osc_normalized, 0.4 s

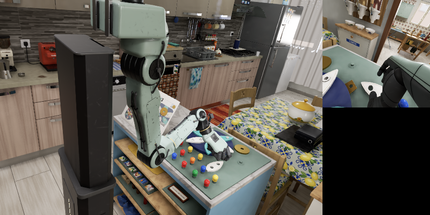R 593 -9 72, 30 4 -95, 12 -99 0, 34, tips 20 19 135, 21 93 136, 8 52 90, -13 48 79. Base. Camera -307 -632 812, 55 72 -43, 82 -56 11

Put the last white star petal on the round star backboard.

[-0.048, -0.043, -0.207, 0.004, -0.013, -0.079, 0.41, 0.000, 0.000, 0.000, 0.000, 0.000, 0.000, 0.000, 0.000, 0.000, 0.000, 0.000, 0.000, 0.000, 0.000, 0.000]
